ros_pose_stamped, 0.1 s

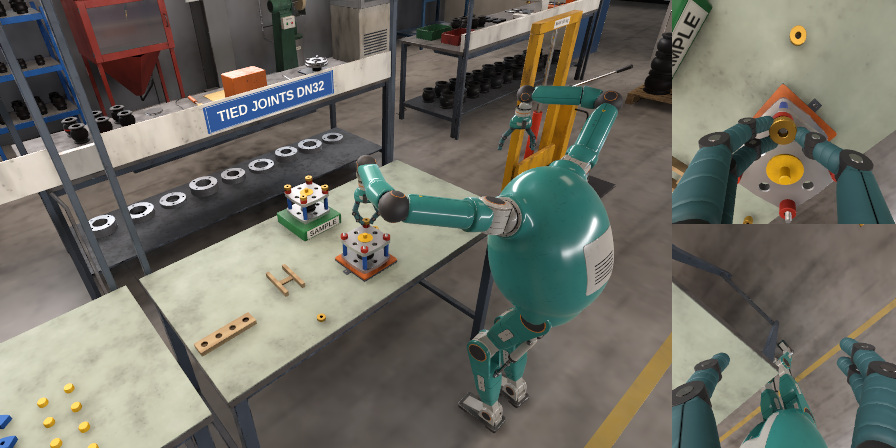R 366 -412 221, 0 0 -100, -66 -75 0, 121, tips 0 -70 145, 12 68 146, -12 68 147. L 485 374 140, 1 0 -100, -77 -64 -1, 18, tips 0 19 145, 12 -19 147, -12 -13 145. Base. Camera -564 1326 1111, 65 -50 -57, -63 -77 -5
right_pose: {position: {x: 0.3662, y: -0.4117, z: 0.2211}, orientation: {x: 0.936, y: -0.352, z: -0.001, w: 0.002}}
right_gripper: {position: 0.1208}
right_thumb: {thumb_x: 0.0000, thumb_y: -0.0698, thumb_z: 0.1451}
right_index: {index_x: 0.0115, index_y: 0.0685, index_z: 0.1464}
right_middle: {middle_x: -0.0115, middle_y: 0.0679, middle_z: 0.1465}
left_pose: {position: {x: 0.4851, y: 0.3739, z: 0.1403}, orientation: {x: -0.904, y: 0.426, z: -0.004, w: 0.002}}
left_gripper: {position: 0.0176}
left_thumb: {thumb_x: 0.0000, thumb_y: 0.0187, thumb_z: 0.1446}
left_index: {index_x: 0.0115, index_y: -0.0186, index_z: 0.1466}
left_middle: {middle_x: -0.0115, middle_y: -0.0134, middle_z: 0.1453}
base: {forward: 0.0000, left: 0.0000, turn_left: 0.000}

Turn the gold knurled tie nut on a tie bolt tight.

right_pose: {position: {x: 0.3665, y: -0.4119, z: 0.2207}, orientation: {x: 0.936, y: -0.352, z: -0.001, w: 0.002}}
right_gripper: {position: 0.1204}
right_thumb: {thumb_x: 0.0000, thumb_y: -0.0694, thumb_z: 0.1452}
right_index: {index_x: 0.0115, index_y: 0.0677, index_z: 0.1466}
right_middle: {middle_x: -0.0115, middle_y: 0.0676, middle_z: 0.1466}
left_pose: {position: {x: 0.4864, y: 0.3733, z: 0.1413}, orientation: {x: -0.885, y: 0.466, z: -0.004, w: 0.002}}
left_gripper: {position: 0.0020}
left_thumb: {thumb_x: 0.0000, thumb_y: -0.0133, thumb_z: 0.1266}
left_index: {index_x: 0.0115, index_y: 0.0104, index_z: 0.1326}
left_middle: {middle_x: -0.0115, middle_y: 0.0086, middle_z: 0.1346}
